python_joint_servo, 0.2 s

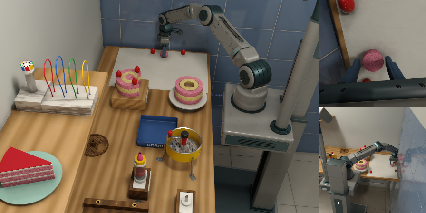R joints 53 68 15 55 -17 59 -43, 530 -494 869, 0 0 -100, -9 100 0, 54. Torso joints 581. Base. Camera 295 1381 2095, 10 -74 -66, -99 -16 3
arm.servo_j([0.930, 1.181, 0.271, 0.966, -0.294, 1.023, -0.756])
arm.gripper.move(0.054)
torso.move(0.581)
base.move(0.000, 0.000, 0.000)

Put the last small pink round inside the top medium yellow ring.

arm.servo_j([0.930, 1.183, 0.271, 0.963, -0.294, 1.024, -0.756])
arm.gripper.move(0.044)
